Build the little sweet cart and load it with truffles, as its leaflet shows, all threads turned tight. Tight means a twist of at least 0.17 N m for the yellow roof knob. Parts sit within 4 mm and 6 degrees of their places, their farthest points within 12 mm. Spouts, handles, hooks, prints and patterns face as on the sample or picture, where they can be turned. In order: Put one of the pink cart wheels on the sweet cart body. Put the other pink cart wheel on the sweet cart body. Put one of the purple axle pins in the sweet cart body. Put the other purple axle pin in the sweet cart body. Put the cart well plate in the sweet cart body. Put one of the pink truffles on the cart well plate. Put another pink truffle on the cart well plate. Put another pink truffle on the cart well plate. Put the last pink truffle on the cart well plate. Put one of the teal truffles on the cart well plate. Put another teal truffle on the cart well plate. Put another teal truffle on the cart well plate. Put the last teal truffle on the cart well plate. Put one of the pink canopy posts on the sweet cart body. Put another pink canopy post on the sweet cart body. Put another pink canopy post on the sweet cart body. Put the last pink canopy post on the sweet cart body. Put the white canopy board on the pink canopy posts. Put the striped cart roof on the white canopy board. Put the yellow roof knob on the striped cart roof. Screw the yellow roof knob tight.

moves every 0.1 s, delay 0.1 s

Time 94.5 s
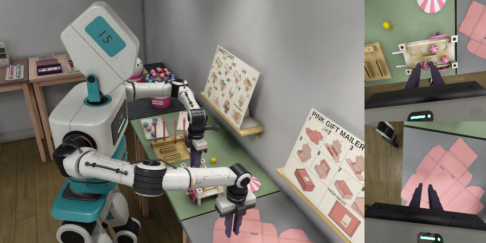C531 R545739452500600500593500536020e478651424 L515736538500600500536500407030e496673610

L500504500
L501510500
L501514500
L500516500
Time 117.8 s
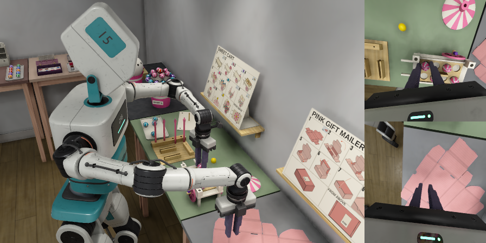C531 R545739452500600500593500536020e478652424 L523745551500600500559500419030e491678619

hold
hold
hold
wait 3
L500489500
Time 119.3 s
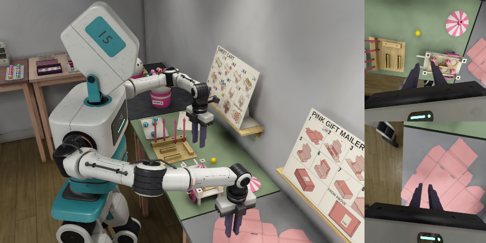C531 R545739452500600500593500536020e478651424 L519718564500600500563500423038e486666630

L483497552500496500500
L482500551501496501500
L482501551501495501500
L480500551500495501500
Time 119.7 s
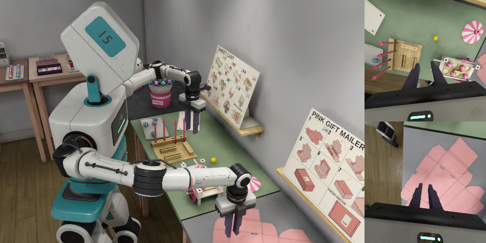C531 R545739452500600500593500536020e478651424 L511716587501600499569499427038e468665646

L478500550500496501500
L477500549501496500500
L476500549501495500500
L475500548501495501500
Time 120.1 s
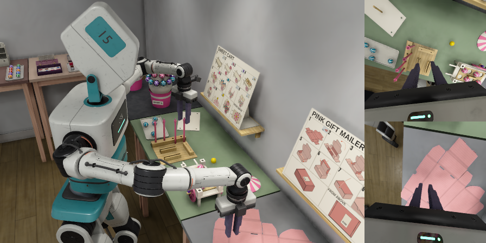C531 R545739453500600500593500536020e478651424 L502716609500600499574499432038e445664657

L474500548500495501500
L473500547500495500500
L471500546501496500500e452500499
L470500546501496501500
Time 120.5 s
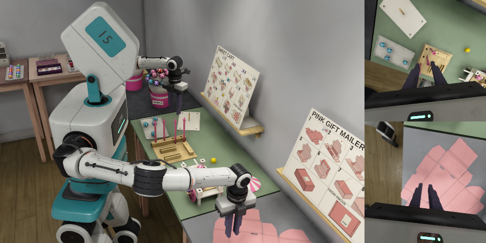C531 R545739452500600500593500536020e478651424 L490716631500600499579499438038e422662660

L470501545501495501500
L469504545501495501500
L469509544500495500500
L471517542500495500500
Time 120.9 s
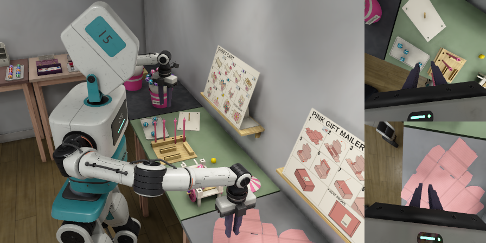C531 R545739452500600500593500536020e478651424 L477717651500600500583500444038e403661657

L473525538501496500500e475502490
L478535531501496500500e481505492
L483543525501496500500e489504495
L489547517501497500500e495504498
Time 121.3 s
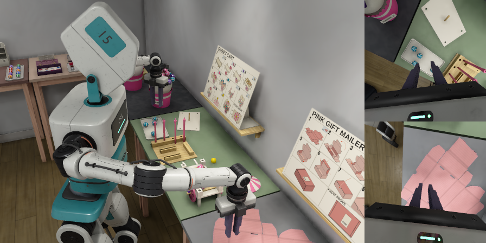C531 R545739452500600500593500536020e478651424 L465728667500600499586499449038e391662652

L493547510501498500500
L497538504
L499526501
L500513500
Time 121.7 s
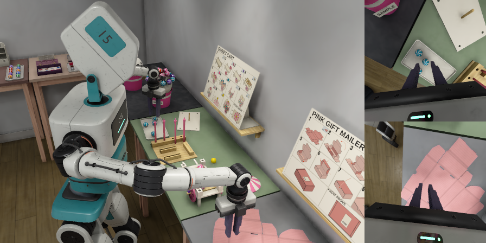C531 R545739452500600500593500536020e478651424 L461748673500600500588500452038e391663652

hold
hold
hold
L501508500
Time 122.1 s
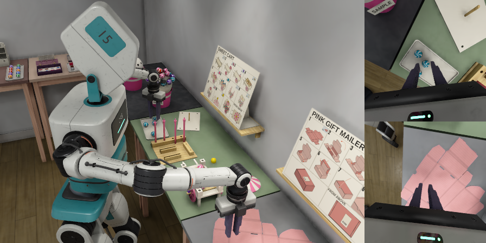C531 R545739452500600500593500536020e478651424 L461751673500600500588500452038e391664653

L501517500
L501519500
L500515500e504504503
L500508500e502503502
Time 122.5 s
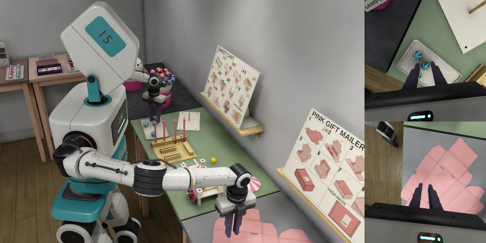C531 R545739453500600500593500536020e478651424 L461758673500600500588500452038e393664653

Le500502499
L500500500
L500500500500499500497
L500500500500499500496
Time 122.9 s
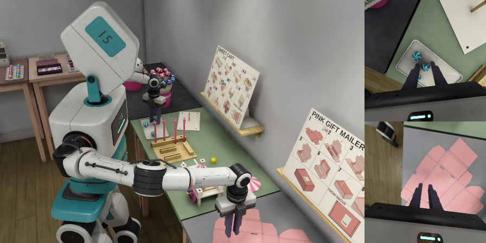C531 R545739452500600500593500536020e478651424 L462759673500600500588500452038e394665654

hold
hold
L500500500500500500497
hold
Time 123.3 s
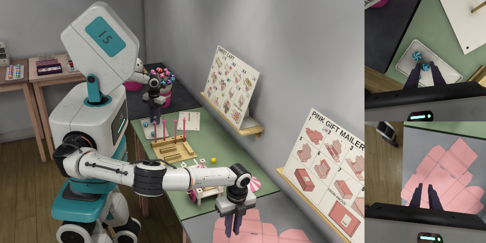C531 R545739452500600500593500536020e478651424 L462759673500600500588500453031e394665654

L500500500500500500497
hold
hold
hold
L500497500
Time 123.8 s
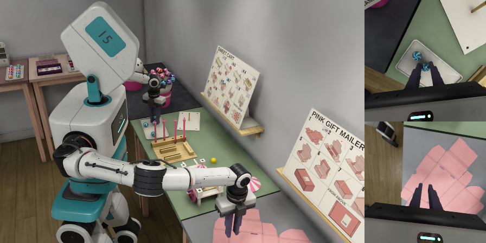C531 R545739452500600500593500536020e478651424 L462759673500600500588500453029e394665654

L500494500
L500490500
L500489500
L500490500
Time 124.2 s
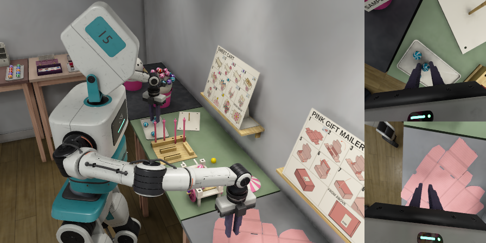C531 R545739452500600500593500536020e478651424 L462756673500600500588500453029e393665653

L500492499
L500495500
L500498500
hold
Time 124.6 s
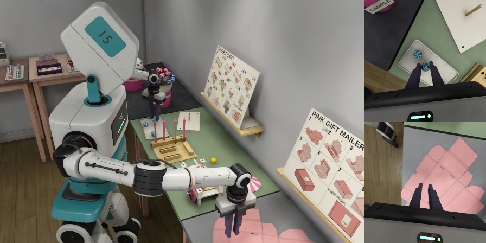C531 R545739452500600500593500536020e478651424 L462753673500600500588500453029e392664653

hold
L500495500
L500489500
L500482500
L500474498e497500498
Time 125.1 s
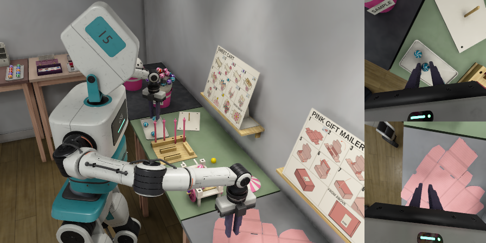C531 R545739452500600500593500536020e478651424 L462750673500600500588500453029e392663653

L502466495e497500498
L505460491500499500500e499498499
Re500499500 L509457484500498501500e503496501
L512458476500498501500e509498504
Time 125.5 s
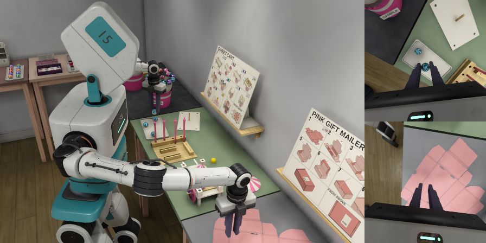C531 R545739452500600500593500536020e478651424 L463736670500600500588500453029e390663652

L516465467499498500500e512497505
L520474461499498500500e519499508
L522483456500498501500
L524490454500497500500
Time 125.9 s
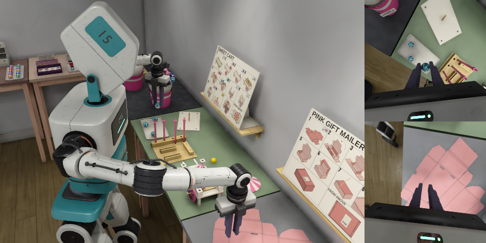C531 R545739452500600500593500536020e478651424 L469720657500600500590500456029e395662654

L523496453499497500500
L524499453499498500500
L524500453499498500500
L524500453499497500500
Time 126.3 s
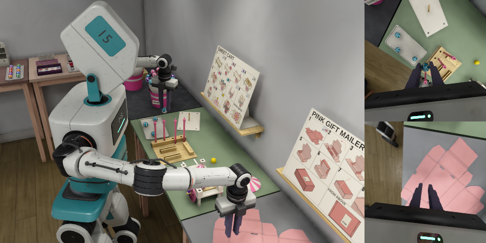C531 R545739452500600500593500536020e478651424 L480717636499600501592501460029e410661658

L524500453499497499500
L524500453499497499500
L524500453
L524500453500498500500
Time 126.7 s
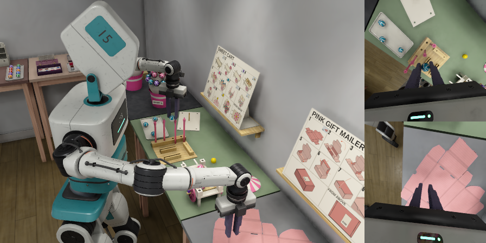C531 R545739452500600500593500536020e478651424 L490717615500600500593500464029e431662660

L523500453500497500500
L523500453499497500500
L524500454499498500500e551502477
L524500453499498499500e549500471
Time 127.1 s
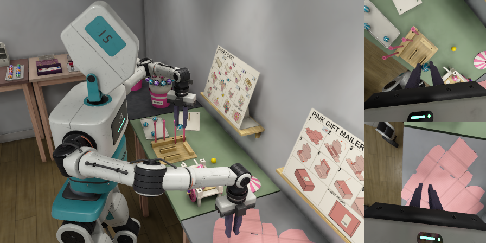C531 R545739452500600500593500536020e478651424 L501717594499600500594501467029e457665653

L524500453500497499500e545499470
L523500453500497499500e542499466
L524500453499498499500
L524501453499498500500
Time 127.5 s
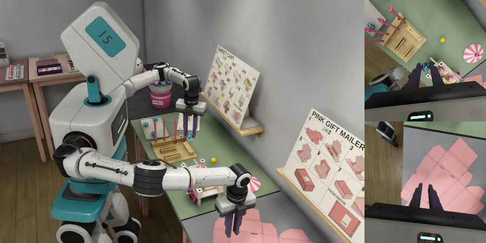C531 R545739452500600500593500536020e478651424 L511717573499600501596501471029e478665638

L524502454499498500500
L523506455500498499500
L519517461500498499500
L515527470499498499500
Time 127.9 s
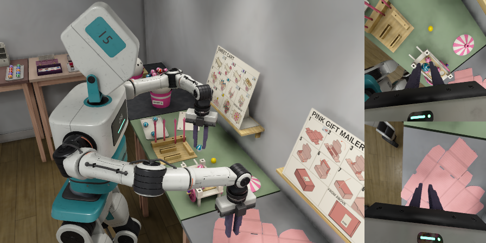C531 R545739452500600500593500536020e478651424 L522718552499600501597501474029e493665619

L510530482
L504530493499499499500
L501523498
L500516500
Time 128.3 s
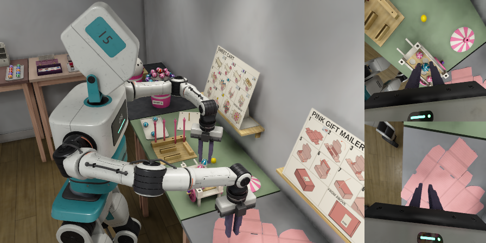C531 R545739452500600500593500536020e478651424 L526731543499600500597501477029e496671611

L500508500
hold
hold
L500506501
